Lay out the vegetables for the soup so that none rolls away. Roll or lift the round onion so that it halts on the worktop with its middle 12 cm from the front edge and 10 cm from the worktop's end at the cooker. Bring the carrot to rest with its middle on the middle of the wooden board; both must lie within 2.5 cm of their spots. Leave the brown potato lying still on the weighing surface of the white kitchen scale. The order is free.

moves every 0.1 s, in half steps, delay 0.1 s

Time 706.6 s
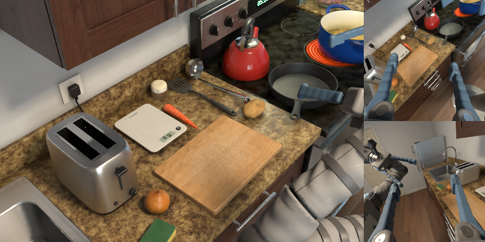C540 R597636470418507444444510582124e670700549 L572642429479554582590543495124e526660350

hold
L490506511499498498500
L475516527499496498500
L455532553499490494500
L440544577500486491500
L433558595500482489500e490548537
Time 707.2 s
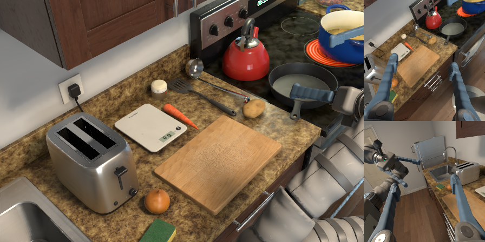C540 R597636470418507444444510582124e670700549 L568645434478554581591541498124e526662350

L433568606500480489500
L438576611501476488500
L442582611501474487500
L445584612502474486500
L447584613502474486500e497530554
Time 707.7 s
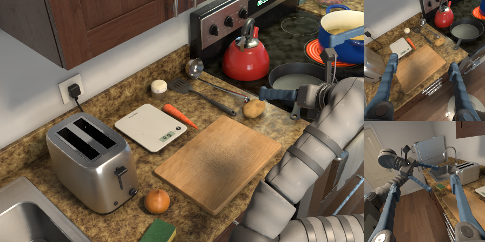C540 R597636470418507444444510583124e670700549 L555659455471557577594533511124e524671360

L453584615503476488500e499512547
L458582617503476488500e501492546
L465582618503476488500e501480552
L472584620505476487500e503474562
L479586621506478489500e506470574
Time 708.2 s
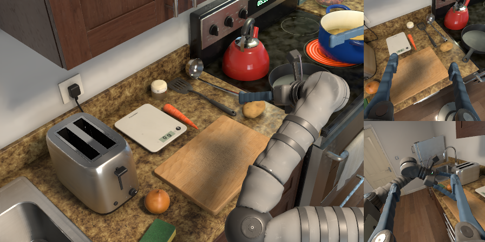C540 R597636470418507444444510583124e669700549 L546678481463560571593522529124e524672373

L488586621506478489500e510466583
L497586622506478489500e516464596
L505586620506478489500e525460605
L514586621506478489500e532460613
L522586619508478488500e542460619
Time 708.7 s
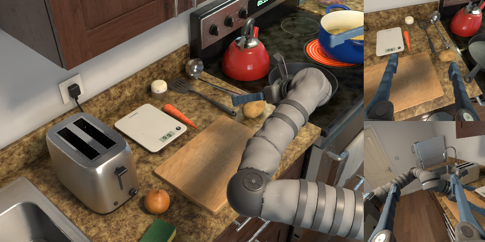C540 R597636470418507444444510582124e669700549 L545695505457561567589514544124e528665392

L530584618508478488500e553462625
L538582616508478488500e564464629
L544582614508478488500e575468631
L547580611508478488500e585472628
L544572599507480490500e586480615
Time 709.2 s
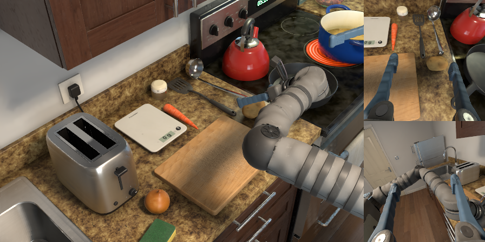C540 R597636470418507444444510582124e669700549 L551711527453562563582505557124e537659413

L536558582506486493500e576486593
L527538556e556492563
L515520533504496498500
hold
hold
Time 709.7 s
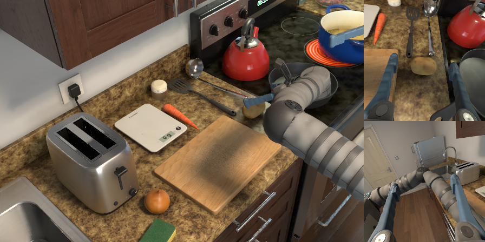C540 R597636470418507444444510582124e670700549 L557720540450561561577500564124e551656431

hold
L500502500
L496518506500494500500e515498513
L490538511500488500500e528502529
L483560521500480500500e542520545
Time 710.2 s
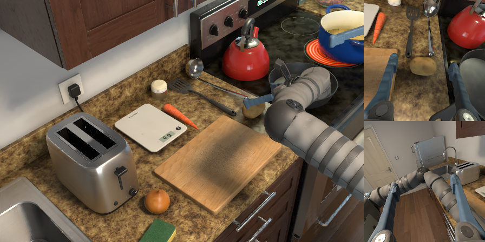C540 R597636470418507444444510582124e670700549 L556722540449561560576500565124e551656431

L479574527500476500500
L479574527
L484566523500490500500
L488552516
L490540513
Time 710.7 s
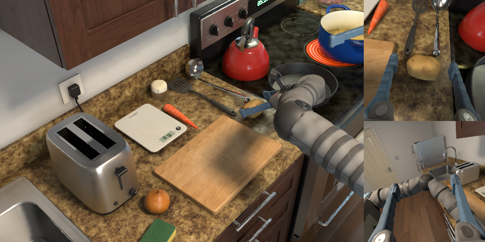C540 R597636470418507444444510582124e669700549 L553735545442562554568500573124e559664439

L495524509
hold
hold
L500500500500500500460
L500500500500500500460
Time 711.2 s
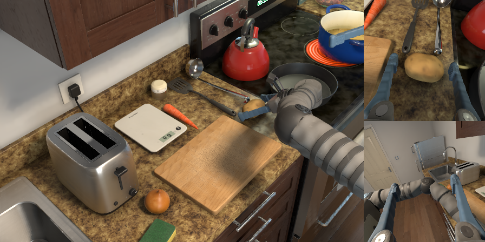C540 R597636470418507444444510582124e670700549 L552739547442562554568500573124e560668440

L500500500500500500460
hold
L500500500500500500460
L500500500500500500460
L500500500500500500490
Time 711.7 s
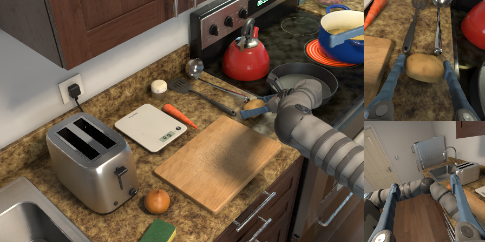C540 R597636470418507444444510582124e670700549 L552739547442562554568500573090e560668440

L500500500500500500490
L500496500500500500490
L498480501
L498458501
L491428500
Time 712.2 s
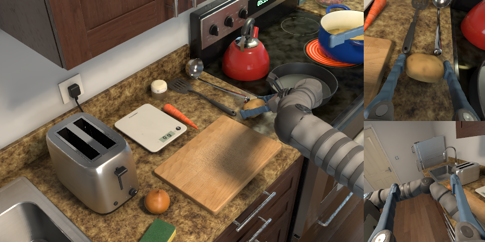C540 R597636470418507444444510582124e670700549 L552738547442561554568500573090e560668440

L486408498
L479408496
L478422494
L483452497
L492474497
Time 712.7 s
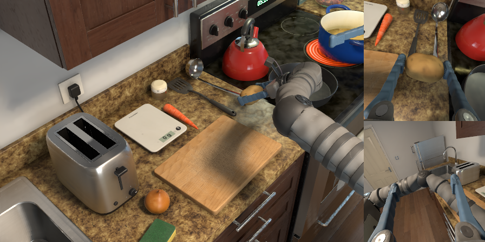C540 R597636470418507444444510582124e670700549 L548721546442562554568500573090e557657437

L497492499
hold
hold
L476500495
L449498490e478498479
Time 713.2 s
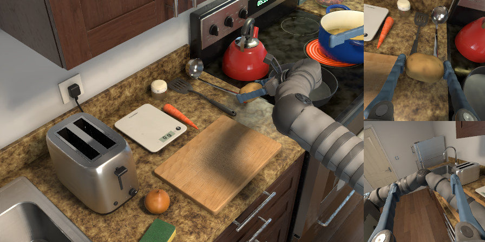C540 R597636470418507444444510582124e670700549 L547720546442562554568500573090e557657436

L413498482501502502500e465486465
L388498475503502501500e456486454
L370496472503502503500
L362496469
L357498469503502501500
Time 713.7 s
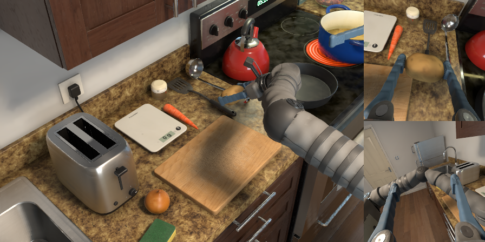C540 R597636470418507444444510582124e670700549 L526720541442560555569500573090e548656428

L357498469503502503500
L357498469503504503500
L356498467
L357496469503502503500
L357496469503502503500
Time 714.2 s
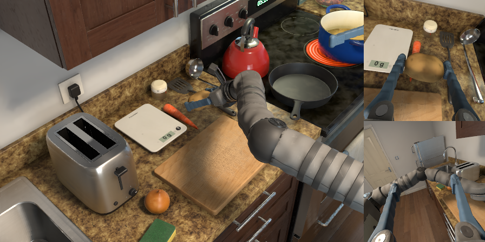C540 R597636470418507444444510582124e670700549 L497720535442559557570500571090e539661418

L357496469e482528475
L359500468502502504500e489530485
L362510469503502503500
L369528471503502503500
L395554476503502503500
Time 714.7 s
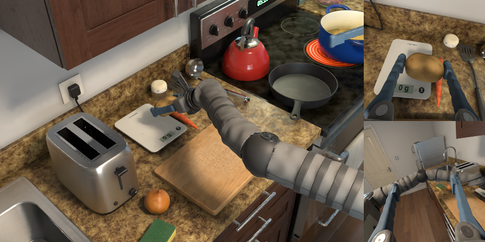C540 R597636470418507444444510583124e670700549 L469721529443557559571500570090e537669415

L429572483
L464572492
L486558498
L496540502
L498526501500500500522
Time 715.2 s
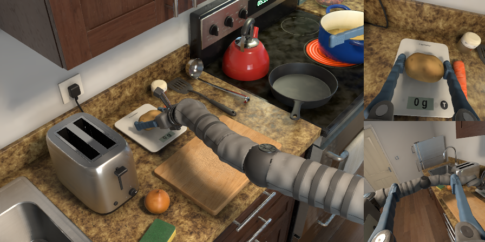C540 R597636470418507444444510582124e670700549 L460733527442556560572500570090e540680418

L501514502500500500500
hold
L502504499
hold
hold
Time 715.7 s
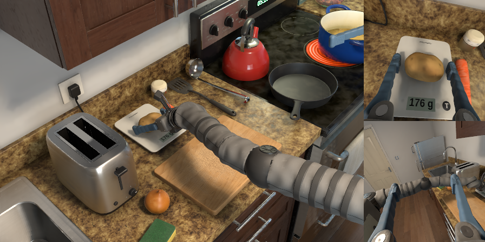C540 R597636470418507444444510582124e670700549 L460735527442556560572500570112e540681419

hold
hold
L509480491
L522458480
L541430469
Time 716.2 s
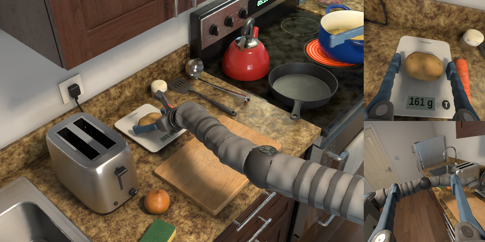C540 R597636470418507444444510582124e670700549 L461734527442556559572500570112e540681418

L562416468497498499460
L585426495497498497460
L603448529497496497460
L609482563497496497500
L605504580497496497460
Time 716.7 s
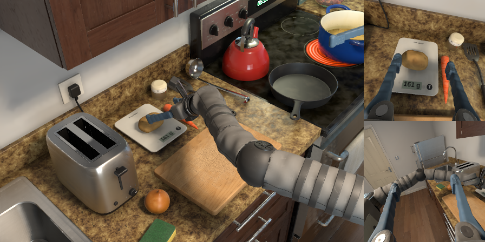C540 R597636470418507444444510582124e670700549 L477720527442557558570500571086e535666410

L589514577497496497460
L567516562498496496467
L542510540
hold
hold
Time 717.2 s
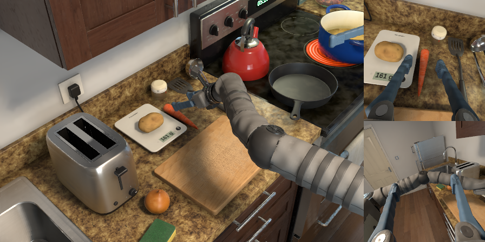C540 R597636470418507444444510582124e669700549 L490722539441559556569500573039e542667422

hold
hold
hold
hold
L493518505
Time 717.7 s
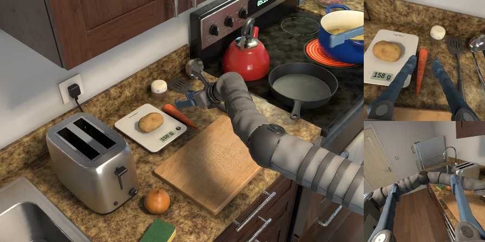C540 R597636470418507444444510582124e670700549 L490722539441559556569500573039e542667422

L486536513500502500500
L477558523
L473566527
L479562527
L486554524
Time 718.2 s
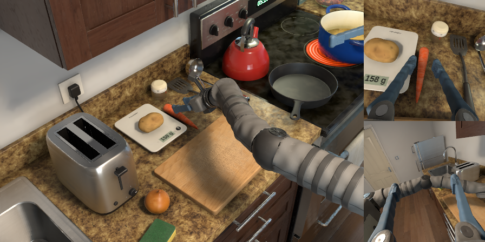C540 R597636470418507444444510582124e670700549 L486732543442559556569500572039e547676428

L497542517
L504536514
L506528508
L505522507
L502516504500500500461
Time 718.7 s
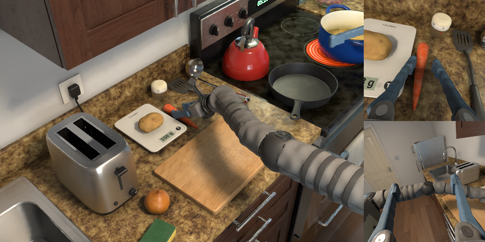C540 R597636470418507444444510582124e670700549 L486739545442559556569500572039e551682432

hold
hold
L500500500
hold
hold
